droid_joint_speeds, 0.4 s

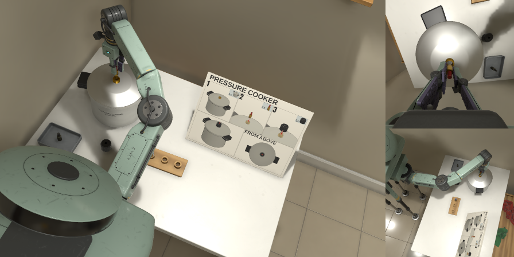R joints 12 112 -91 62 -70 99 -31, 806 217 994, -1 0 -100, -99 14 1, 14. Torso joints 618. Base. Camera -121 -265 2185, 56 9 -83, 35 -93 13

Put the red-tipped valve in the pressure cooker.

[0.01, -0.02, -0.01, 0.04, -0.01, -0.03, 0.02, 1.00, 0.000, 0.000, 0.000, 0.000]
